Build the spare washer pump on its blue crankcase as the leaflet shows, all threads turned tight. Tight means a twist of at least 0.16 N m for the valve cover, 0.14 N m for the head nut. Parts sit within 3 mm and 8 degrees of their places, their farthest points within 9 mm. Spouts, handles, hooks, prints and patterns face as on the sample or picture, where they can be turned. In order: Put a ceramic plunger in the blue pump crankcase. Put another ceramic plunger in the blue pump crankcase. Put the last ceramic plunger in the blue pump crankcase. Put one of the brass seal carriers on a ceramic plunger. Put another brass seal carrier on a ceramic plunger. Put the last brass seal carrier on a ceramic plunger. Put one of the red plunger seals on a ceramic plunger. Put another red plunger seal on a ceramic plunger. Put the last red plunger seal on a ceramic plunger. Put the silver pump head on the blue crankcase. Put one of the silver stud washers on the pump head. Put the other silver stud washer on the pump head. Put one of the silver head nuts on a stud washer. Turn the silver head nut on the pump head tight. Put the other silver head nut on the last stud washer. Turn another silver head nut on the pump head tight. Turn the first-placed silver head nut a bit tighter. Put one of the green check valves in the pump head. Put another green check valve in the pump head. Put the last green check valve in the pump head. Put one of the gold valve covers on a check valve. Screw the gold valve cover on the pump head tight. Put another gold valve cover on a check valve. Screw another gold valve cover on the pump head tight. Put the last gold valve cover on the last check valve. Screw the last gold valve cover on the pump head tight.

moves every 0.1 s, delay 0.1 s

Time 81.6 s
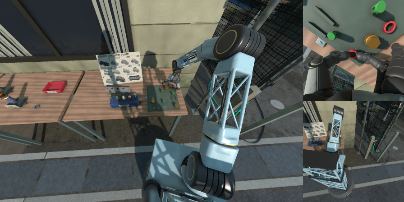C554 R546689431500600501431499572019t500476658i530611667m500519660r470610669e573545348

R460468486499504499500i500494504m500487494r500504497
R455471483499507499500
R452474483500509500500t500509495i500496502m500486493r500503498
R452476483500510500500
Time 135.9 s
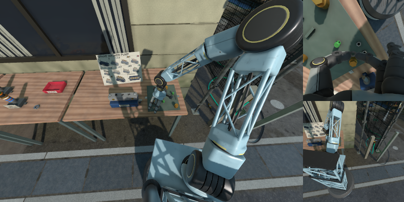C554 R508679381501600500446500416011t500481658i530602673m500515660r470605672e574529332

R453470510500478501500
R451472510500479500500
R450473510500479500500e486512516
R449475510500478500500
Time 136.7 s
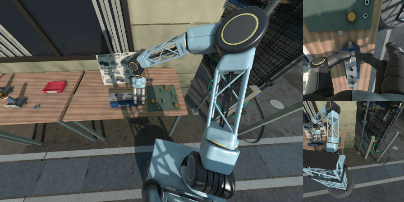C554 R466657389500600500504500400011t500481658i530600674m500515660r470605672e560538344

R476503505
R490506502501499501500
R497504500
hold
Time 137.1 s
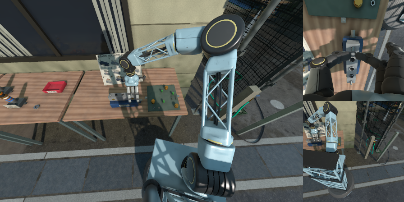C554 R459658390500600500507500400011t500481658i530600674m500515660r470605672e555541347

R500500500
hold
hold
hold
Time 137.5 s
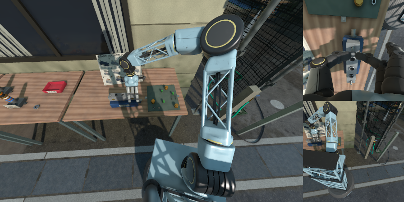C554 R459658390500600500507500400011t500481658i530600674m500515660r470605672e555541347

hold
R500501500502500498500
R500503500503500496500
R499507500
R500511500501500498500
R501512500
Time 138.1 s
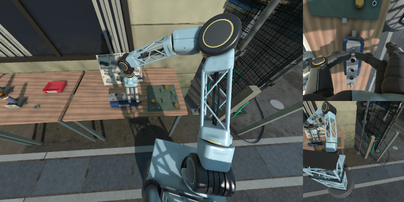C554 R459660391503600503507503400011t500481658i530600674m500515660r470605672e552541347

R500509499
R500506500
R501504500
R500504500
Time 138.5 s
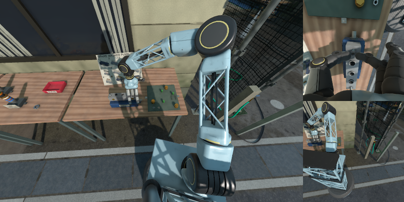C554 R459664390504600503507503400011t500481658i530600674m500515660r470605672e551542348

R500504500
R500506500
R500507500
R500507500
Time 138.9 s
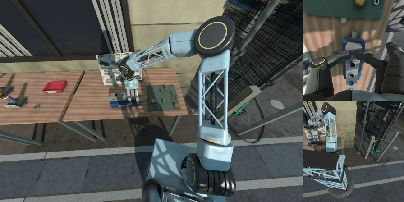C554 R459666390504600503507503400011t500481658i530600674m500515660r470605672e550543349

R500506500
R500505500
hold
R500501500
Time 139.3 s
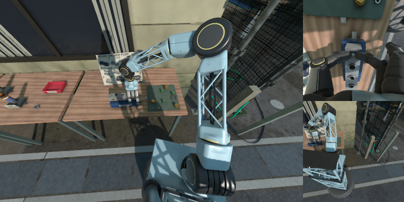C554 R459668390504600503507503400011t500481658i530600674m500515660r470605672e550544349

hold
hold
R500501500m500497499
R500502500t500501500m500499500
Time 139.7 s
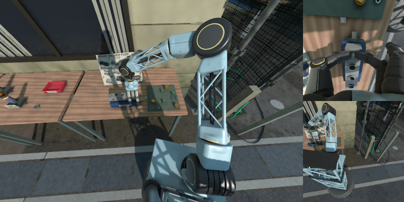C554 R459668391504600503507503400011t500481658i530600674m500515660r470605672e550544349

R500501500t500499500m500501500
hold
R500500500t500498500m500502500
R501499499t500499500m500501500
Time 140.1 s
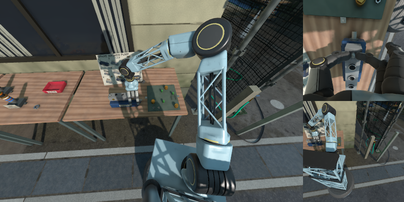C554 R459668391504600503507503400012t500480658i530600674m500515659r470605672e550544349

R503495499t500497500m500503500
R507491497500501500500t500496500m500504500e509495496
R518492493500506500500t500497500i500512493m500504500r500510494
R530498488500512501500i500518489r500513491
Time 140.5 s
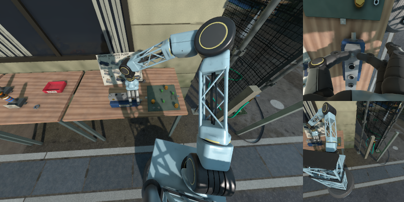C554 R462666389504600503504503400019t500477658i530602672m500519660r470607671e553542347

R540506484499521501500i500519488r500512491
R545514481499529501500i500512491r500510492
R546521482499533501500i500507494r500508493
R545524482499534502500i500503497r500506495
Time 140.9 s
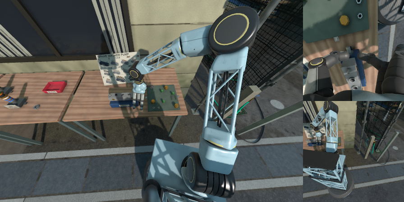C554 R481672382503600501462502407021t500476658i530619662m500520660r470622659e560533339

R544526483499534502500i500503497
R541529483499533501500i500503497r500502498
R535531485500528501500
R528531488500521501500i500503497
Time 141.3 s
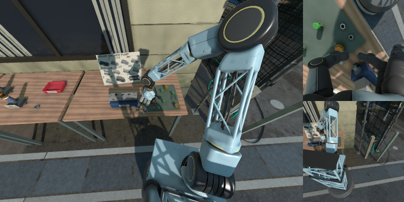C554 R495683376500600500430500429021t500476658i530617663m500521660r470624657e563529334

R518524493500512500500
R509517496
R502508499
Ri500506495e502503503
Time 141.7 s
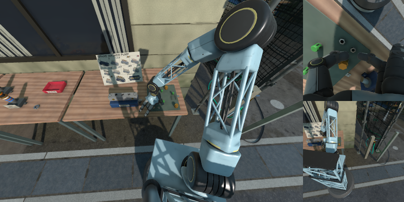C554 R500690374500600500422500437021t500476658i530616665m500521660r470625657e562531336

hold
hold
R500500500i500505496
Ri500505496
